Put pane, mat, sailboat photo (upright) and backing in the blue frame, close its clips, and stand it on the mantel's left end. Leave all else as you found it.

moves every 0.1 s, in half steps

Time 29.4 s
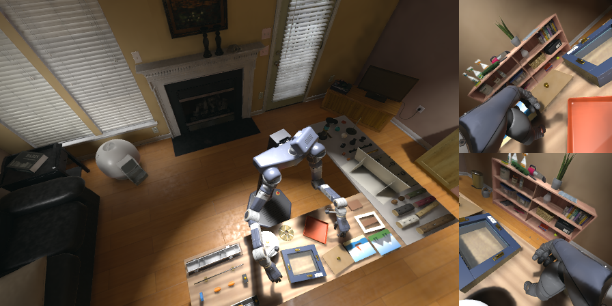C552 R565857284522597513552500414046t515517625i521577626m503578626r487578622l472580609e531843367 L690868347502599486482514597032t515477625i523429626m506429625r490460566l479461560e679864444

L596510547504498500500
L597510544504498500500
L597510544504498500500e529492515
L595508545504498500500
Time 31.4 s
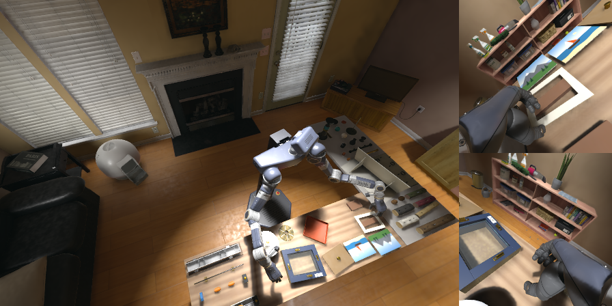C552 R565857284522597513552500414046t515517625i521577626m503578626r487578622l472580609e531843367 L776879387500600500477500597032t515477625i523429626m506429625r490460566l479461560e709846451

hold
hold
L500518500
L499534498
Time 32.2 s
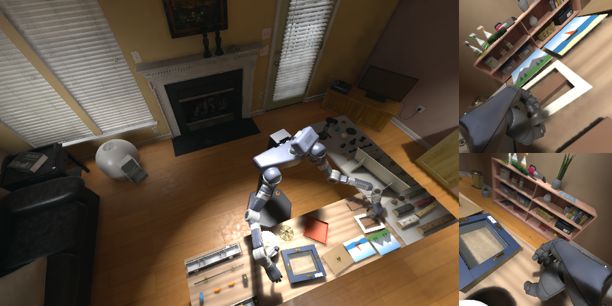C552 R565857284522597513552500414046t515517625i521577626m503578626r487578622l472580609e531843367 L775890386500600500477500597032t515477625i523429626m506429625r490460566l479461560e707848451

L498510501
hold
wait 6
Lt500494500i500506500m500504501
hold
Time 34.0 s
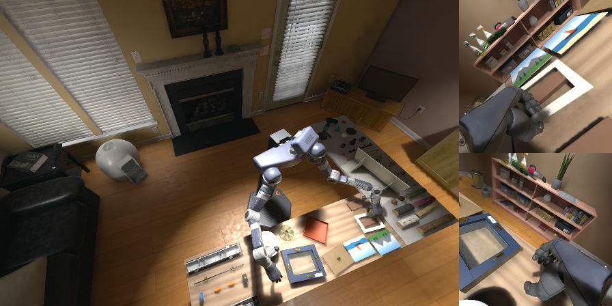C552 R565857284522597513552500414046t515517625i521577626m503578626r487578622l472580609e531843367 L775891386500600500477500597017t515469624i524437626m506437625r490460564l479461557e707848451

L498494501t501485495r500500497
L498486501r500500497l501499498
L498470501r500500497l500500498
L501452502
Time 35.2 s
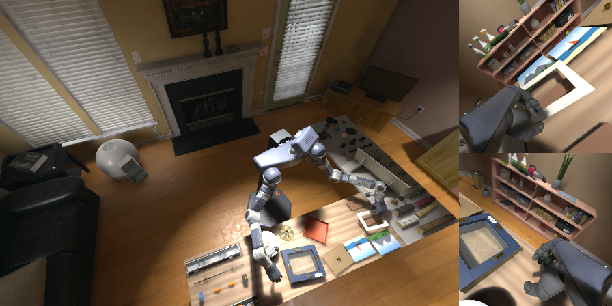C552 R565857284522597513552500414046t515517625i521577626m503578626r487578622l472580609e531843367 L775878386500600500477500597017t515469624i524438625m506437625r490458557l478459552e709846450

L484496494
L466494487
L440494474e473528503
L417490463499500498500e466534502
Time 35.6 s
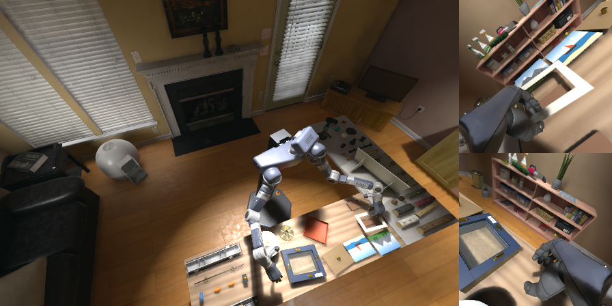C552 R565857284522597513552500414046t515517625i521577626m503578626r487578622l472580609e531843367 L768877383500600500477500597017t516469625i524437625m506437625r490458556l478458551e705850451

L407488459
L407488459499502498500
L407490459499502498500
L407490459499502498500
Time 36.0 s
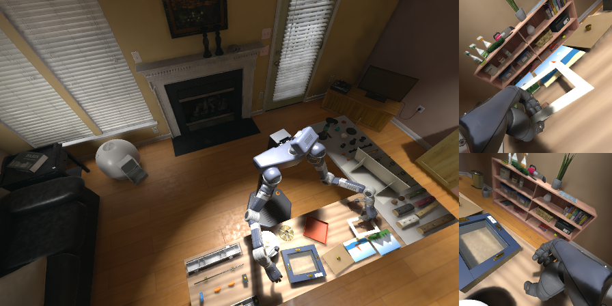C552 R565857284522597513552500414046t515517625i521577626m503578626r487578622l472580609e531843367 L748875373502600499477501597017t516469625i524437625m506437625r490458556l478458551e696857450

L407488459499500498500
L407488459499500498500
L407490459499502498500
L407490459499502498500
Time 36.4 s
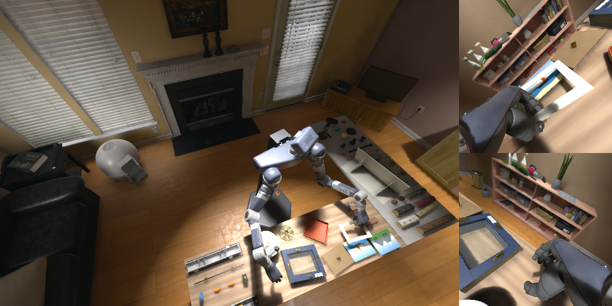C552 R565857284522597513552500414046t515517625i521577626m503578626r487578622l472580609e531843367 L728873363504600499478502598017t516469625i524437625m506437625r490458556l478458551e689860448

L408488461
L409488460499500498500
L408488458
L407488459499502498500
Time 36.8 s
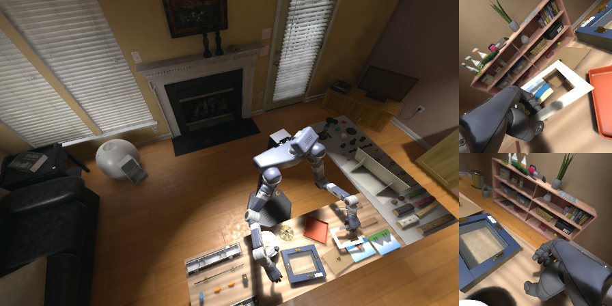C552 R565857284522597513552500414046t515517625i521577626m503578626r487578622l472580609e531843367 L707870354506600499478502598017t516469625i524437625m506437625r490458556l478458551e685861443

L408488461
L408488461499502498500
L409488460e491486465
L409488460498500496500e489484461
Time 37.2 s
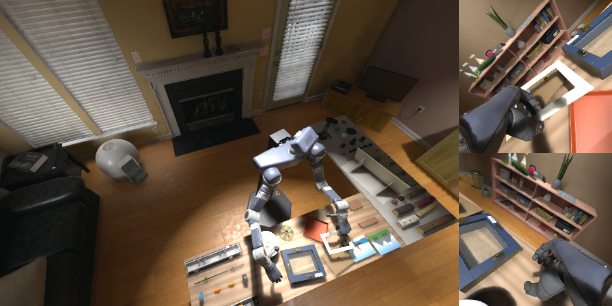C552 R565857284522597513552500414046t515517625i521577626m503578626r487578622l472580609e531843367 L687868344507600499480503598017t516469625i524437625m506437625r490458556l478458551e681859436

L409492460e483484457
L407496459e478482457
L409498460497502499500
L409502460
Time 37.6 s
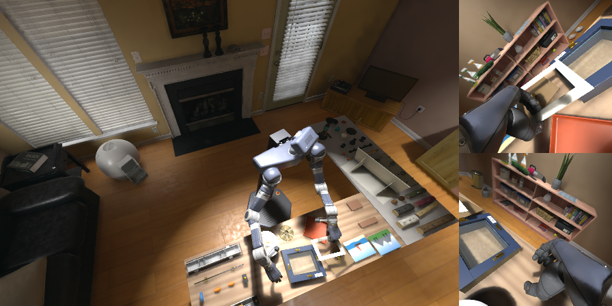C552 R565857284522597513552500414046t515517625i521577626m503578626r487578622l472580609e531843367 L667867334509600498480504598017t516469625i524437625m506437625r490458556l478458551e677855427

L409506460499500498500
L409508460498500496500
L408510461
L408510461497502499500
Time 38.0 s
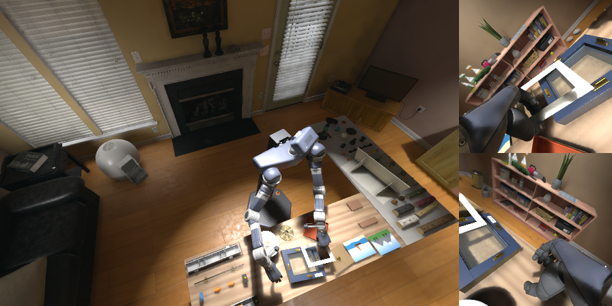C552 R565857284522597513552500414046t515517625i521577626m503578626r487578622l472580609e531843367 L646869325511599498480504598017t516469625i524437625m506437625r490458556l478458551e668850417

L409510460497502499500
L413510463
L430506470499500498500
L452504480
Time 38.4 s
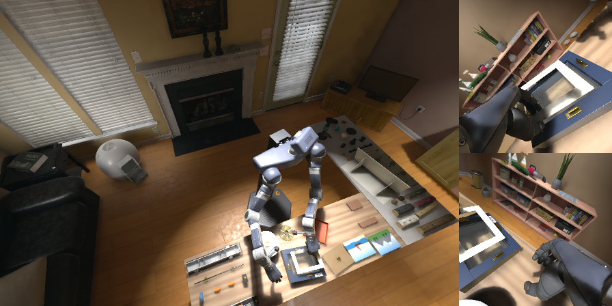C552 R565857284522597513552500414046t515517625i521577626m503578626r487578622l472580609e531843367 L628872316513599497481505598017t516469625i524437625m506437625r490458556l478458551e657842409

L476502491
hold
L503498503498500501500
L502498504
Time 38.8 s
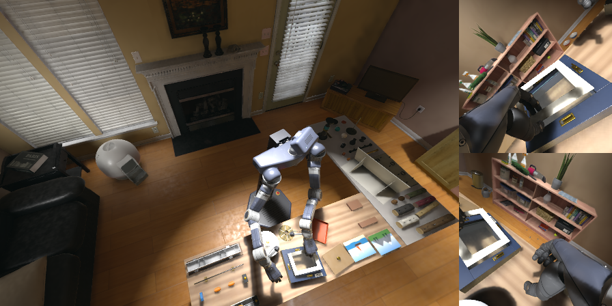C552 R565857284522597513552500414046t515517625i521577626m503578626r487578622l472580609e531843367 L625872315513599497481506598017t516469625i524437625m506437625r490458556l478458551e655841407

hold
hold
L504504500500502500500
L507510497
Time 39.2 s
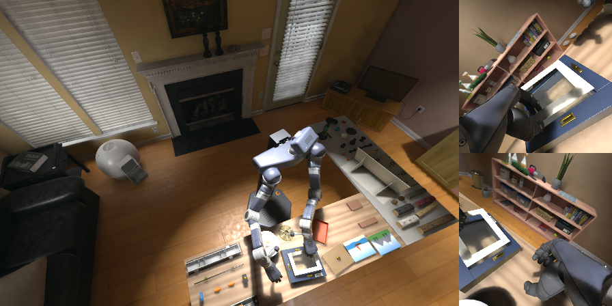C552 R565857284522597513552500414046t515517625i521577626m503578626r487578622l472580609e531843367 L625873314513599497482506598017t516469625i524437625m506437625r490458556l478458551e655841408

L508518494498504501500
L508520494498504501500
L505518502
L499514507
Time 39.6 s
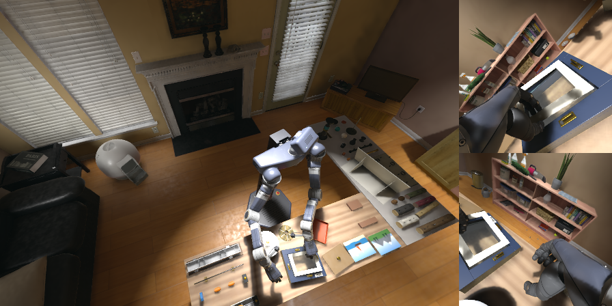C552 R565857284522597513552500414046t515517625i521577626m503578626r487578622l472580609e531843367 L626877313512599496484506598017t516469625i524437625m506437625r490458556l478458551e656842408

L496512506505500502500
L496510502510500502500
L497508499507500501500
L498506501504498500500
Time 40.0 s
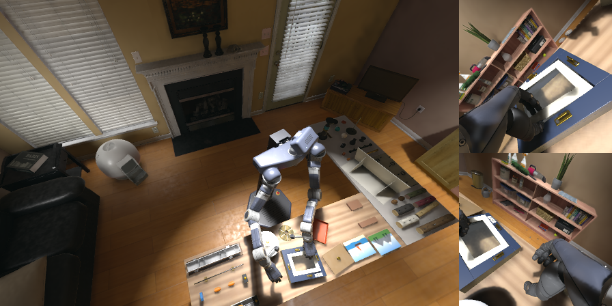C552 R565857284522597513552500414046t515517625i521577626m503578626r487578622l472580609e531843367 L626880313512599502483500599017t516469625i524437625m506437625r490458556l478458551e654841407

L498502501
L499498503
hold
hold
hold
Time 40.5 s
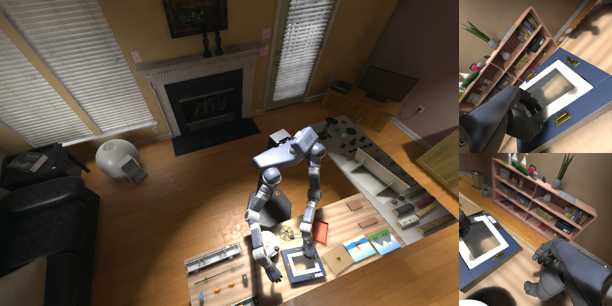C552 R565857284522597513552500414046t515517625i521577626m503578626r487578622l472580609e531843367 L625880313511599502483500599017t516469625i524437625m506437625r490458556l478458551e654840407

hold
hold
L502498504
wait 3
Lt500492498i499504499m500503499
Lt499500500i500501500m500501500
Lt500501500i500498500m500498500
Lt500502500i500497500m500497500
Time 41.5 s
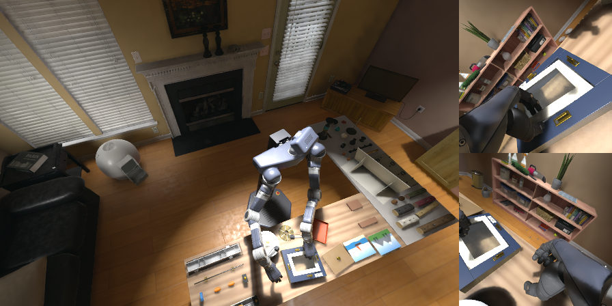C552 R565857284522597513552500414046t515517625i521577626m503578626r487578622l472580609e531843367 L625880313511599502483500599020t515471625i524436626m507436626r490458556l478458551e654840407

Lt501503500i500496500m500496500
Lt500507500i500493500m500493500r500501502l500501501
Lm500495500r500503503l500500503
Lr500501506l500501504
